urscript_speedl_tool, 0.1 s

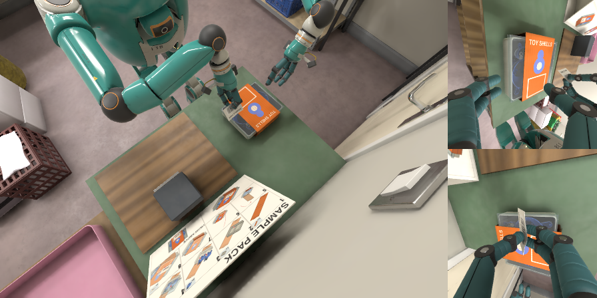R 11 640 372, 24 93 -28, -62 36 70, 0, tips 0 -6 144, 12 11 146, -12 8 146. L 165 654 477, -48 77 -43, -58 -64 -50, 70, tips 0 44 145, 12 -43 146, -12 -43 147. Base. Camera 759, -3 95 31, 100 4 0

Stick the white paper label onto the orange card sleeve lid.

speedl(in_tool([-0.222, 0.017, 0.018, -0.16, -0.03, -0.03]), a=5) # right
rq_move(254) # right
set_thumb([0.000, -0.002, -0.010]) # right
set_index([0.000, 0.000, 0.000]) # right
set_middle([0.000, 0.000, 0.000]) # right
speedl(in_tool([0.000, 0.000, 0.000, 0.00, 0.00, 0.00]), a=5) # left
rq_move(112) # left
set_thumb([0.000, 0.000, 0.000]) # left
set_index([0.000, 0.000, 0.000]) # left
set_middle([0.000, 0.000, 0.000]) # left
set_base([0.000, 0.000, 0.00])
